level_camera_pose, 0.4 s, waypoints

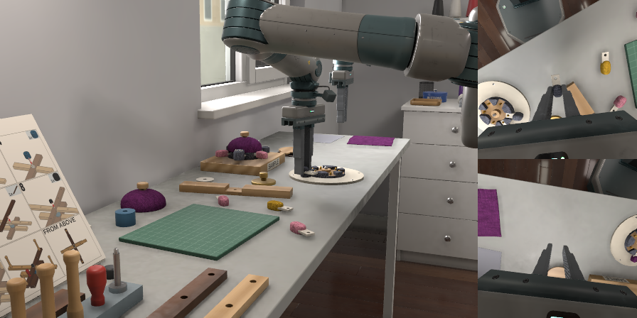R 354 264 1984, 0 100 0, -39 0 -92, 27. L 164 325 1463, 0 100 -1, -66 -1 -75, 22. Base. Camera 1195, 0 20 98, 100 1 0
R589566746500600500461500408027 L541581616500600499434499425022 B500500500

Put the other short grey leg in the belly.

L553581660499600500408499461000
